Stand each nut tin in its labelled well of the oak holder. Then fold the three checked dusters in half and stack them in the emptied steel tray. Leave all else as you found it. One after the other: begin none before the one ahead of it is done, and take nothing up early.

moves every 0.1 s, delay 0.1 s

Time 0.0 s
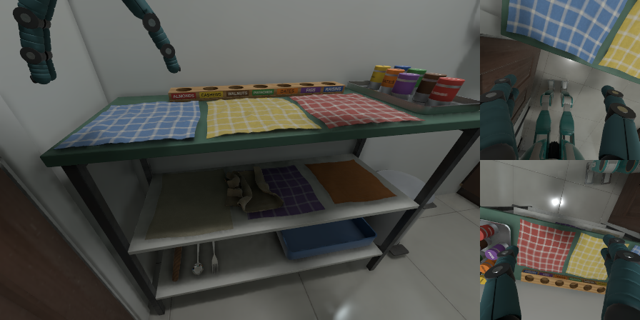C533 R570483342501600500411500455126t500425646i512574647m488574647e620442291 L457510318500600499589500545126t500575645i512426647m488426647e433413258 E474534

hold
B503498498
B509493493
B518487486
B528481480
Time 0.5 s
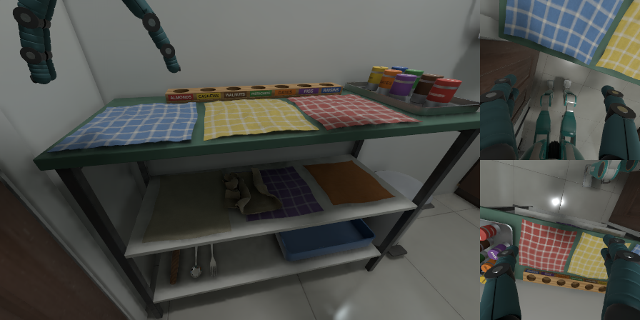C533 R574478344501600500410501456126t500425646i512574647m488574647e624437292 L461505322500600500590500543126t500575645i512426647m488426647e436408263 E474534

B536475474
B541470469
B545466466
B548464464
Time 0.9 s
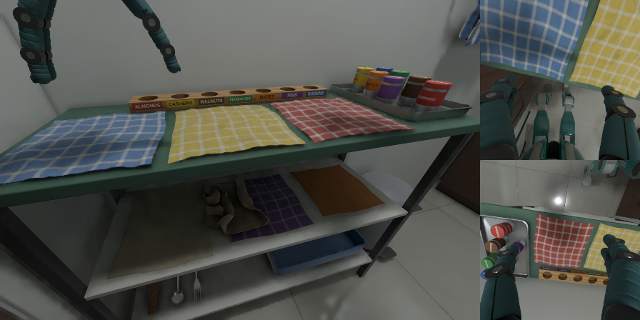C533 R574483351501600500410500457126t500425646i512574647m488574647e623442298 L461510330500600499591500542126t500575645i512426647m488426647e435413271 E474534

B549464464
B547465464
B544467466
B540471470
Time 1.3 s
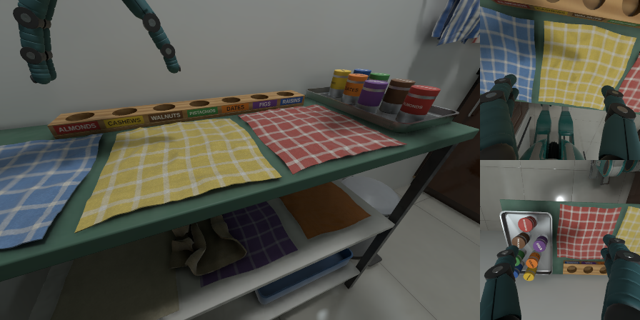C534 R573484346500600499409500458126t500425646i512574647m488574647e622442292 L460511326500600499591500542126t500575645i512426647m488426647e433413267 E474534

B534475475
B527481480
B519487486
B509493493
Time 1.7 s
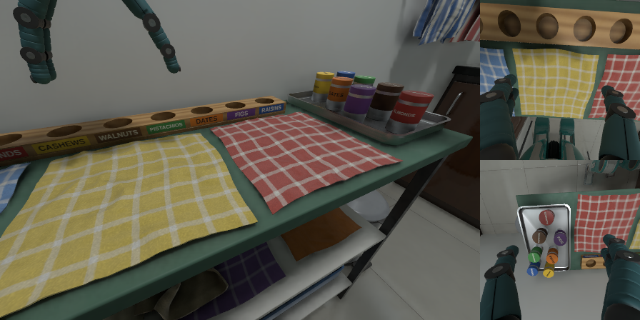C534 R573483344500600499410500456126t500425646i512574647m488574647e623441291 L460510321500600499590500544126t500575645i512426647m488426647e435412261 E474534

hold
hold
hold
hold
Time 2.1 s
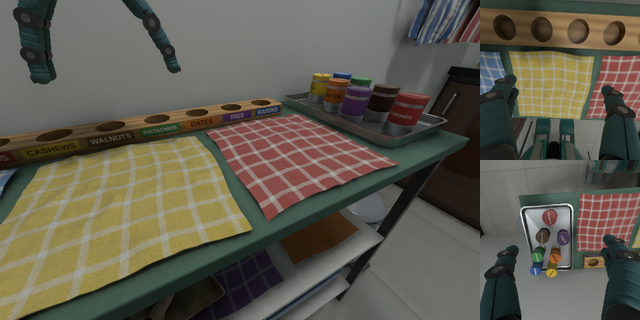C534 R567483342501600500410500455126t500425646i512574647m488574647e617442290 L454510318500600499590500544126t500575645i512426647m488426647e429413259 E474534

hold
hold
hold
hold
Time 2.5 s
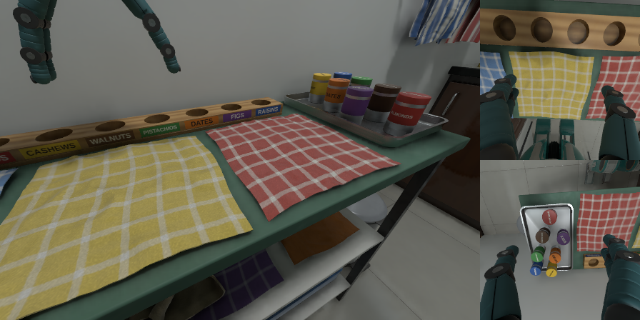C534 R567483342501600500410500455126t500425646i512574647m488574647e617442290 L454510319500600499590500544126t500575645i512426647m488426647e429413259 E474534

hold
R500501500t500505500i500495500m500495500 L499500498500503500500
R501502500501500500500t500512500i500488500m500488500 L497499496500507500500e490501498
R502504499501501501500i500489500m500489500 L495497494500511500500e482503496
R502506499502501501500t500510499i500490499m500490499 L493497492500515500500e478504495
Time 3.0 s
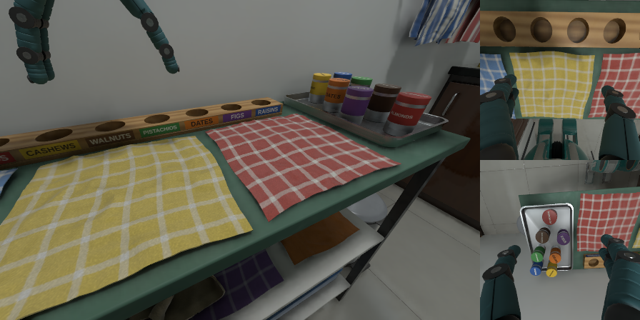C534 R567484342500600500410500456115t500433646i512565647m488565647e618443290 L453510317500600499593500538126t500575645i512426647m488426647e425413258 E474534

R502507499502501500500t500507500i500490500m500490500 L492497491500517500500e478504494
R502505499502501501500t500506500i500489500m500489500 L492495490500518500500e476505493
R503507499502501501500t500506500i500488500m500488500 L492497490500518500500e476507493
R502506499502501501500t500506500i500490500m500490500 L491496490500518500500
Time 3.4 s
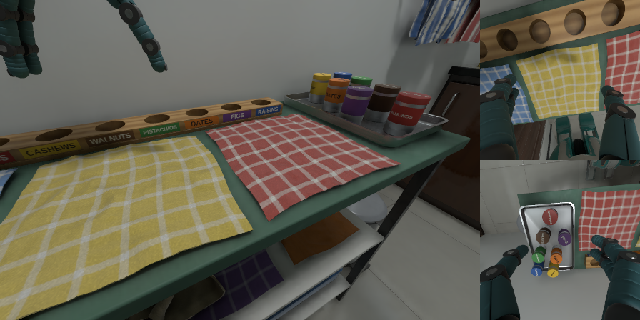C534 R568486342499600503410500457093t500443646i512553647m488553647e620448289 L450508313500600499599500512126t500575645i512426647m488426647e415415255 E474534

R503507499t500507500i500496500m500496500 L491496490500518500500
R503506499502501500500t500508500i500497500m500497500 L492495490500518500500
R503507499502501500500t500498500 L492497490500518500500
R502507499502501501500t500503500i500493500m500493500 L492497490500518500500
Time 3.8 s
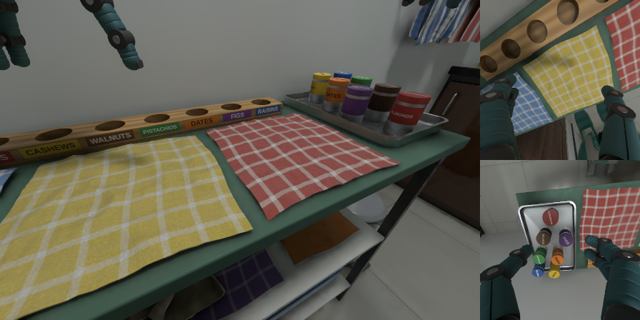C534 R569489341498600506409501459078t500451646i512546647m488546647e622453288 L446506309500600500599500485126t500575645i512426647m488426647e408415252 E474534

R502507499502501501500t500503500i500499500m500499500 L491496490500518500500
R502506499502501501500t500503500 L491496490500518500500
R503507499502501501500t500507500i500497500m500497500 L492496490499518500500e491498491
R503507499t500502500i500501500m500501500 L492497490500518501500
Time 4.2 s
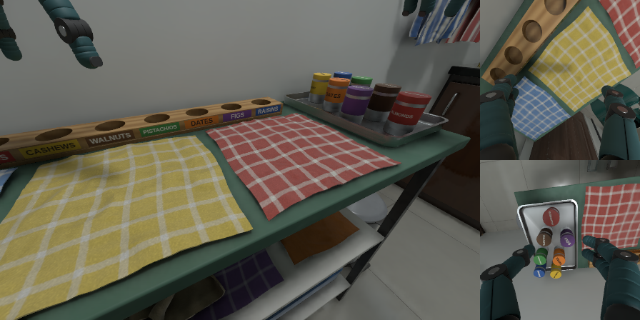C534 R570492341497600509408501460074t500452646i512543647m488543647e624457286 L442504305500600500591500458126t500575645i512426647m488426647e403415247 E474534

R503507499501501501500 L492496490500518501500
R502506500502501501500 L492496490500518500500
R502506500502501501500 L491497490500518500500
R502506499502501500500 L492496491500518500500
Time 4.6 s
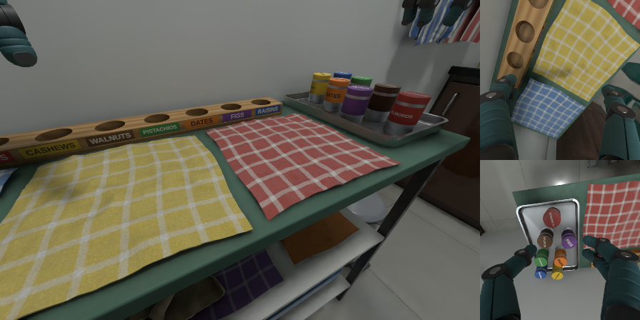C534 R571495341496599512408500461072t500455646i512544647m488544647e625461285 L438503300500600500576500435126t500575645i512426647m488426647e398416243 E474534

R503507499502501500500 L492496491499518500500
R503507499502501501500 L491496490499518500500
R502507499502501501500 L492497490500518500500e491500489
R502507499502501501500 L492497489500518500500e491499488
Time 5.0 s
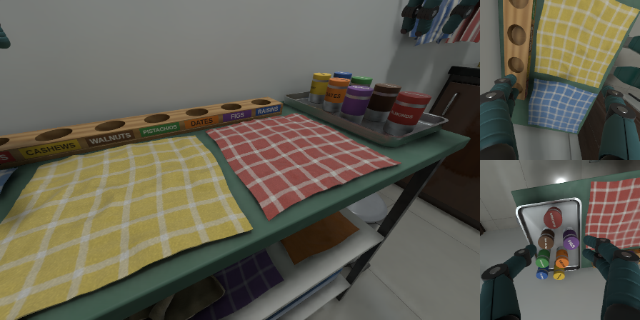C534 R572498340495599515407501463072t500454646i512544647m488544647e626465283 L434501296500600500552500415126t500575645i512426647m488426647e393416238 E474534

R503507499502501501500 L492497489500518500500
R503506499502501501500 L492497489500518500500
R502506499502501500500 L492498489500518500500
R502507499502501500500 L492497490500518500500
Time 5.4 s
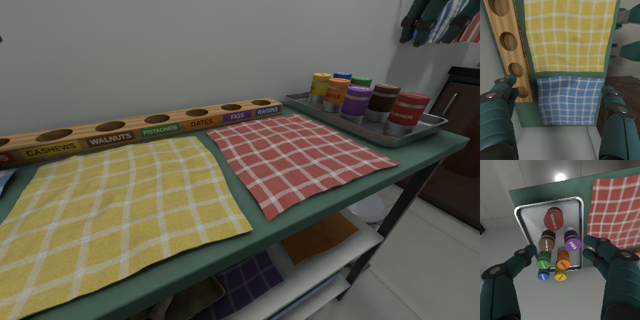C534 R573501340494598518407501464072t500454646i512544647m488544647e628469280 L431500291500600500530500405126t500575645i512426647m488426647e388418233 E474534

R502507499502501501500 L491497489500518501500
R503507499502501501500 L492498489500518501500
R503507499502501501500 L492498489500518500500e493501488
R502507499502501501500 L492498489499518500500
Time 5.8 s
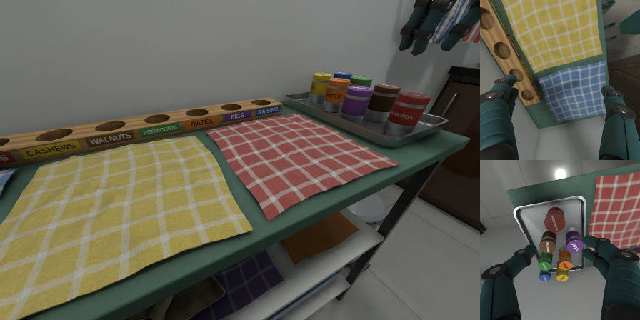C534 R574504340493597521406501465072t500454646i512544647m488544647e629473278 L428499287500600501503501400126t500575645i512426647m488426647e385419228 E474534

R500499500500500500500 L500500500500500500500
R498496500
hold
hold
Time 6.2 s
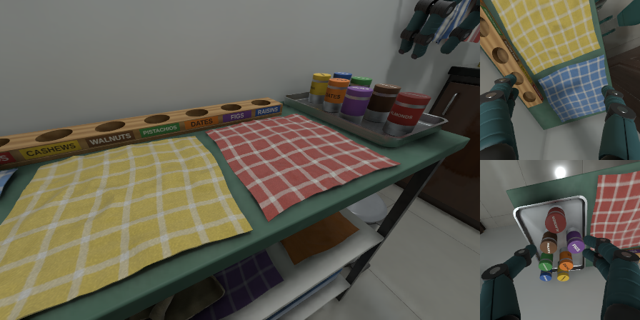C534 R574504340493597522406501466072t500454646i512544647m488544647e629473278 L427499286500600501500501400126t500575645i512426647m488426647e384419228 E474534

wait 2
L503498504501500499500
L513489516506500495500
L531474534513500490500e508493506
L550456551520500484500e514488510
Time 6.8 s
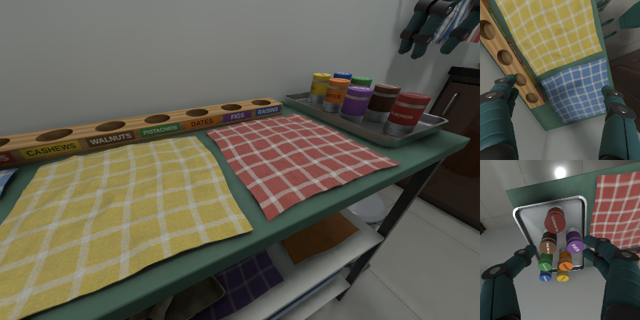C534 R574504340493597522406501466072t500454646i512544647m488544647e629473278 L432495291505600507500507400126t500575645i512426647m488426647e386418230 E474534

L567435561525500478500e517487513
L578416561528501472500e519487513
L581401554529502469500e520487512
L577395541527503469500e520488511
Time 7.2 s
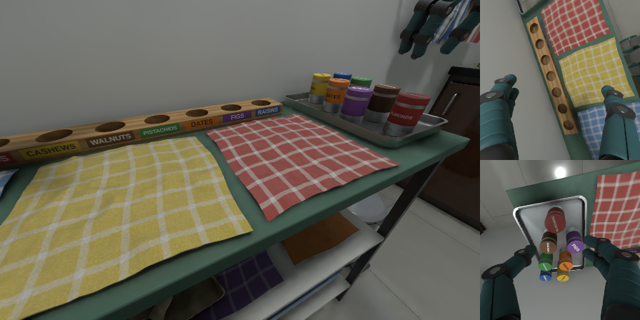C534 R579505336493597521406501466072t500454646i512544647m488544647e634474274 L472459316543578545511545411126t500575645i512426647m488426647e400412232 E474534

L567399526523503472500e518489509
L550417514518503477500e514492507
L531443506512502484500e508494502
L514473502506501491500
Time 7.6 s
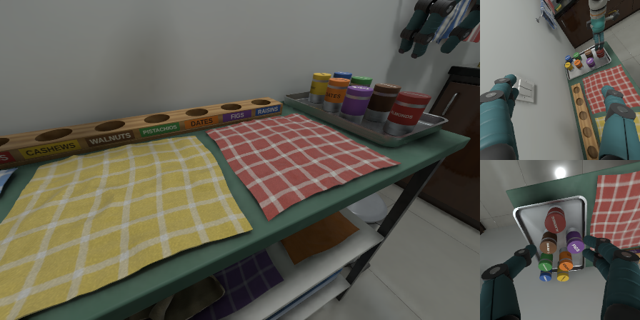C534 R574504340493597522406501466072t500454646i512544647m488544647e629473278 L489425328564548559524560424126t500575645i512426647m488426647e402408239 E474534

L504492500
hold
hold
R502503500501500500500
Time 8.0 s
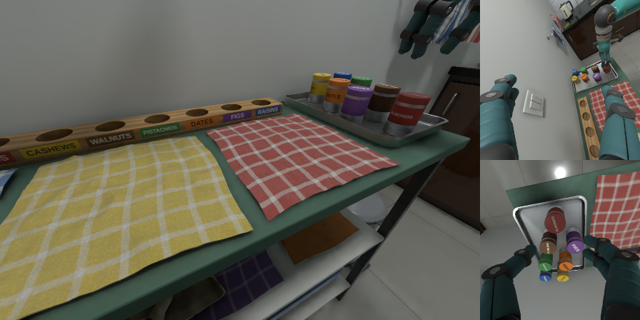C534 R574504340493597522406501466072t500454646i512544647m488544647e629473278 L491421329567543560527561426126t500575645i512426647m488426647e402408239 E474534

R503507499502501501500
R504512499503502502500
R506516499505503502500
R506519498506503502500
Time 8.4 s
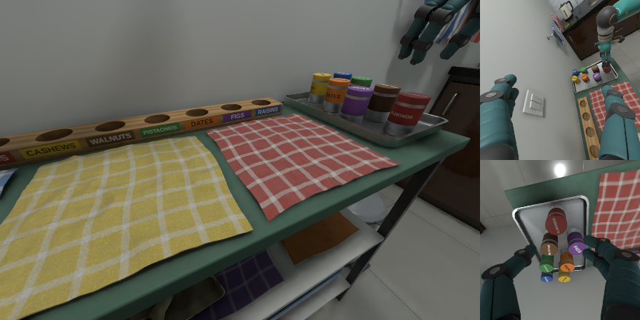C534 R576508340491596525405500467072t500454646i512544647m488544647e630479274 L491421329567543560527561426126t500575645i512426647m488426647e402408239 E474534

R506519498505503502500
R505520499504502501500
R503520500
R502520500
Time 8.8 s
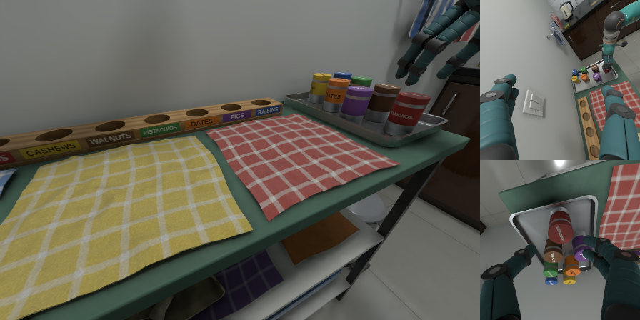C534 R578517339490594532404500471072t500454646i512544647m488544647e631486267 L491421329567543560527561426126t500575645i512426647m488426647e402408239 E474534

R501520500
R500519500
R500516500
R500512500
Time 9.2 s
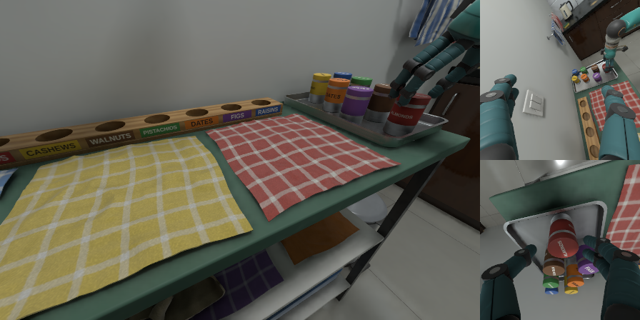C534 R578526339490594532404500471072t500454646i512544647m488544647e631489265 L491421329567543560527561426126t500575645i512426647m488426647e402408239 E474534

R500508500
hold
hold
R500500500
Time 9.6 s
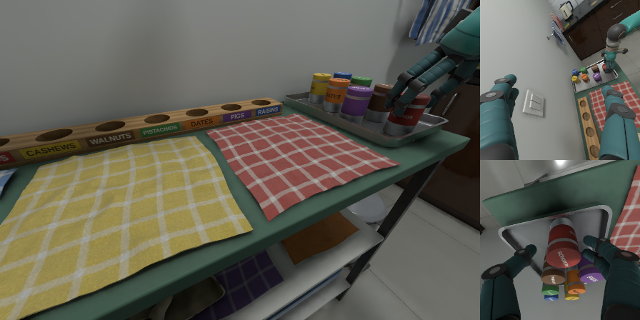C534 R578528339490594532404500471072t500454646i512544647m488544647e630490264 L491421329567543560527561426126t500575645i512426647m488426647e402408239 E474534

hold
Rt500504500i500496500m500496500
Ri500495500m500495500
Rt500504500
R499500499t500504500i500495500m500495500
Rt500505500i500495500m500495500
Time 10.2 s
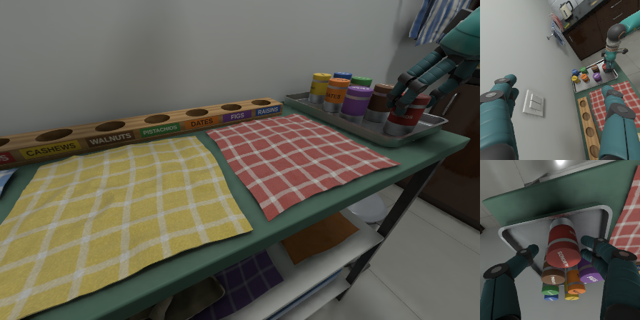C534 R578528339490594532404500471063t500459646i512539647m488539647e630490264 L491421329567543560527561426126t500575645i512426647m488426647e402408239 E474534

R500500500t500505500i500495500m500495500
Rt500505500i500495500m500495500
Rt500505500i500495500m500495500
Rt500505500i500495500m500495500
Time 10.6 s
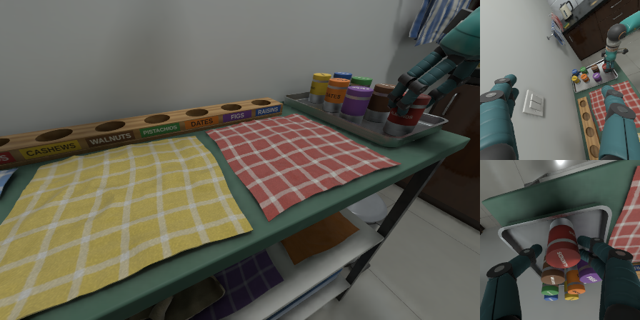C534 R578528339490594532404500471050t500466646i512532647m488533647e630490264 L491421329567543560527561426126t500575645i512426647m488426647e402408239 E474534

Rt500506500i500495500m500495500
Rt500506500i500494500m500494500
Rt500506500i500494500m500494500
Rt500504499i500497499m500497499
Rt500510497i500493498m500493498
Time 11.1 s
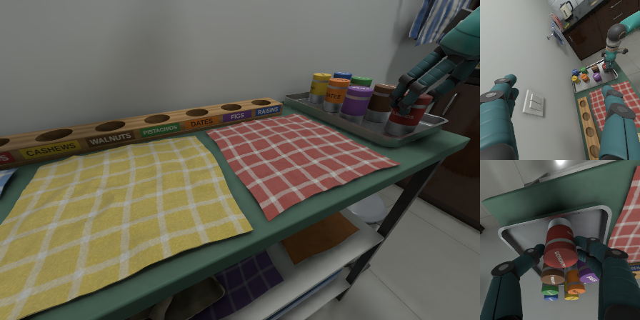C534 R578528339490594532404500471042t500469646i512529647m488529647e630490264 L491421329567543560527561426126t500575645i512426647m488426647e402408239 E474534

Rt500516495i500489497m500488497
Rt500518494i500487496m500487496
Ri500486496m500486496e498509499
Re494518500
Re492521501
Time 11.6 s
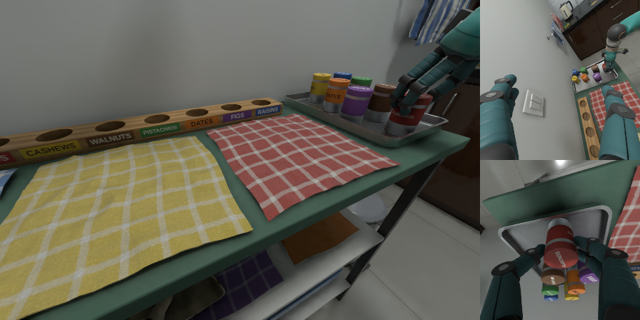C534 R578528339490594532404500471040t500471645i512528647m488529647e629494264 L491421329567543560527561426126t500575645i512426647m488426647e402408239 E474534

R500494500
R500487499500501500500e498502504
R498476499
R497467499
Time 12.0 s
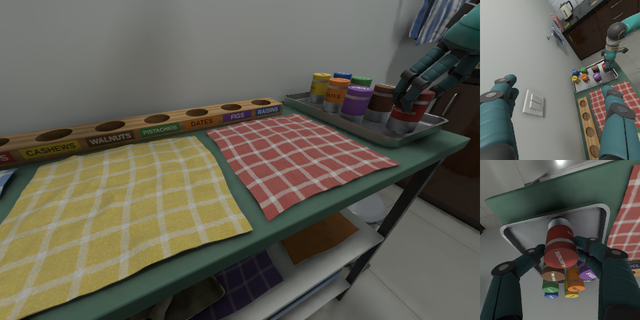C534 R578524339490594533404500472040t500471645i512528647m488529647e628496267 L491421329567543560527561426126t500575645i512426647m488426647e402408239 E474534

R490467497500499500500e504475514
R480474493500497500500e505470513
R469483489500496500500e501478515
R461491487500495501500e496484519
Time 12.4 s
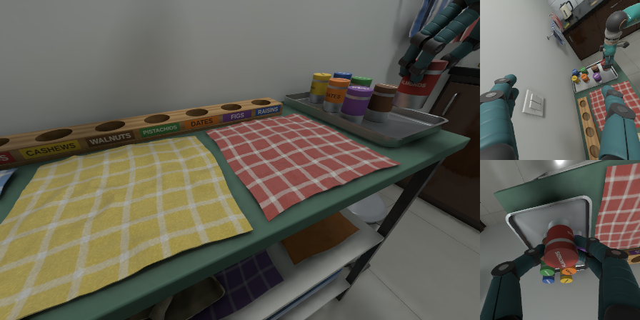C534 R572511337490594533405500469040t500471645i512528647m488529647e629485273 L491421329567543560527561426126t500575645i512426647m488426647e402408239 E474534

R457496486500495500500
R457497486500495500500
R456496488500494501500
R455497490500493501500e486473530
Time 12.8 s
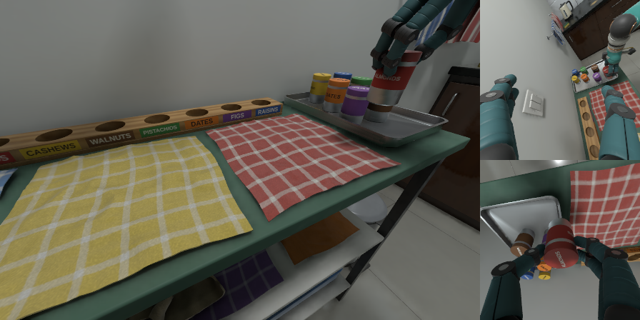C534 R553510331487594532407500462040t500471645i512528647m488529647e625475284 L491421329567543560527561426126t500575645i512426647m488426647e402408239 E474534

R460498493500494500500e484471529
R467498495500495501500e484472523
R471499496500495501500e485474519 Le500501501
R472499497500495501500e482491522 Le500500500
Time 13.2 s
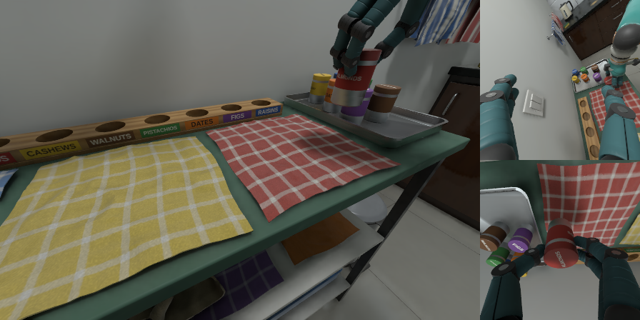C534 R541510323485594530411500454040t500471645i512528647m488529647e623463292 L496421325567543560527561426126t500575645i512426647m488426647e407408235 E474534

R470499497500495501500e476518528
R468500496500495501500e470531531
R464499496500494500500e465524532
R459499495500493500500e457520533
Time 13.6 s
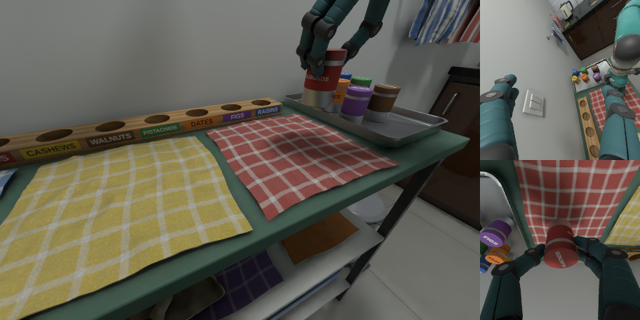C534 R524509326482594529415500448040t500471645i512528647m488529647e605472308 L491421329567543560527561426126t500575645i512426647m488426647e402408239 E474534

R455498495500493500500e452520532
R454499495500493500500
R454498495500493501500
R455499494500493501500
